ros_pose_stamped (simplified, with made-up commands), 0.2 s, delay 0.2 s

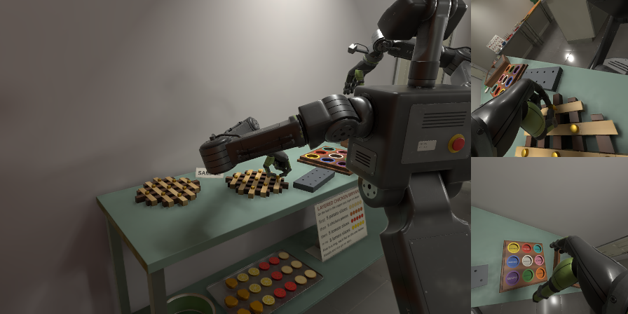R 463 -104 328, 1 0 -100, 100 0 1, 96, tips 15 -12 123, 21 106 124, 4 106 125, -13 107 122, -28 104 102. L 357 245 37, 1 -4 -100, 11 99 -4, 2, tips 18 -34 106, 19 -57 109, 7 -45 62, -10 -43 56, -22 -42 51. Base. Camera -663 638 484, 92 -21 -32, -22 -98 0
right_pose: {position: {x: 0.4635, y: -0.1036, z: 0.3279}, orientation: {x: 0.707, y: 0.707, z: 0.001, w: 0.003}}
right_gripper: {position: 0.0960}
right_thumb: {thumb_x: 0.0150, thumb_y: -0.0120, thumb_z: 0.1231}
right_index: {index_x: 0.0211, index_y: 0.1056, index_z: 0.1242}
right_middle: {middle_x: 0.0040, middle_y: 0.1063, middle_z: 0.1253}
right_ring: {ring_x: -0.0125, ring_y: 0.1067, ring_z: 0.1216}
right_little: {little_x: -0.0281, little_y: 0.1044, little_z: 0.1022}
left_pose: {position: {x: 0.3572, y: 0.2454, z: 0.0368}, orientation: {x: 0.056, y: 0.998, z: -0.021, w: 0.006}}
left_gripper: {position: 0.0020}
left_thumb: {thumb_x: 0.0184, thumb_y: -0.0339, thumb_z: 0.1063}
left_index: {index_x: 0.0187, index_y: -0.0570, index_z: 0.1086}
left_middle: {middle_x: 0.0066, middle_y: -0.0448, middle_z: 0.0624}
left_ring: {ring_x: -0.0102, ring_y: -0.0428, ring_z: 0.0562}
left_little: {little_x: -0.0219, little_y: -0.0419, little_z: 0.0512}
base: {forward: 0.0000, left: 0.0000, turn_left: 0.000}

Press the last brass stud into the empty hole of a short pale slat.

right_pose: {position: {x: 0.4633, y: -0.1030, z: 0.3281}, orientation: {x: 0.707, y: 0.707, z: 0.002, w: 0.003}}
right_thumb: {thumb_x: 0.0149, thumb_y: -0.0120, thumb_z: 0.1231}
left_pose: {position: {x: 0.3569, y: 0.2455, z: 0.0406}, orientation: {x: 0.056, y: 0.998, z: -0.021, w: 0.005}}
left_gripper: {position: 0.0000}
left_thumb: {thumb_x: 0.0204, thumb_y: -0.0537, thumb_z: 0.0954}
left_index: {index_x: 0.0224, index_y: -0.0380, index_z: 0.0953}
left_middle: {middle_x: 0.0066, middle_y: -0.0448, middle_z: 0.0623}
left_ring: {ring_x: -0.0105, ring_y: -0.0423, ring_z: 0.0558}
left_little: {little_x: -0.0215, little_y: -0.0419, little_z: 0.0513}
